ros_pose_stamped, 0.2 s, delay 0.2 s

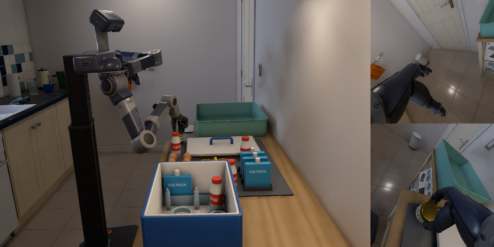R 395 8 69, 1 -1 -100, 57 82 0, 51, tips 15 13 124, 24 79 126, 6 79 126, -10 40 66, -22 39 59. L 162 629 273, 0 0 -100, -71 -71 0, 96, tips 15 12 123, 21 -106 124, 4 -106 125, -13 -107 122, -28 -104 102. Base. Camera 176 -1744 612, 14 95 -27, 99 -16 -4
right_pose: {position: {x: 0.3954, y: 0.0080, z: 0.0690}, orientation: {x: 0.297, y: 0.955, z: -0.002, w: 0.003}}
right_gripper: {position: 0.0510}
right_thumb: {thumb_x: 0.0153, thumb_y: 0.0126, thumb_z: 0.1245}
right_index: {index_x: 0.0237, index_y: 0.0787, index_z: 0.1256}
right_middle: {middle_x: 0.0064, middle_y: 0.0785, middle_z: 0.1256}
right_ring: {ring_x: -0.0101, ring_y: 0.0402, ring_z: 0.0661}
right_little: {little_x: -0.0217, little_y: 0.0394, little_z: 0.0592}
left_pose: {position: {x: 0.1619, y: 0.6287, z: 0.2725}, orientation: {x: 0.924, y: -0.382, z: 0.001, w: 0.002}}
left_gripper: {position: 0.0960}
left_thumb: {thumb_x: 0.0151, thumb_y: 0.0120, thumb_z: 0.1231}
left_index: {index_x: 0.0211, index_y: -0.1057, index_z: 0.1242}
left_middle: {middle_x: 0.0040, middle_y: -0.1062, middle_z: 0.1253}
left_ring: {ring_x: -0.0125, ring_y: -0.1069, ring_z: 0.1216}
left_little: {little_x: -0.0281, little_y: -0.1044, little_z: 0.1022}
base: {forward: 0.0000, left: 0.0000, turn_left: 0.000}

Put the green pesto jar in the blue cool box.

right_pose: {position: {x: 0.3955, y: 0.0082, z: 0.0693}, orientation: {x: 0.297, y: 0.955, z: -0.001, w: 0.004}}
right_gripper: {position: 0.0332}
right_thumb: {thumb_x: 0.0168, thumb_y: 0.0358, thumb_z: 0.1204}
right_index: {index_x: 0.0229, index_y: 0.0684, index_z: 0.1241}
right_middle: {middle_x: 0.0064, middle_y: 0.0683, middle_z: 0.1227}
right_ring: {ring_x: -0.0101, ring_y: 0.0402, ring_z: 0.0631}
right_little: {little_x: -0.0207, little_y: 0.0394, little_z: 0.0571}
left_pose: {position: {x: 0.1619, y: 0.6289, z: 0.2724}, orientation: {x: 0.924, y: -0.382, z: 0.001, w: 0.002}}
base: {forward: -0.0002, left: 0.0000, turn_left: 0.000}
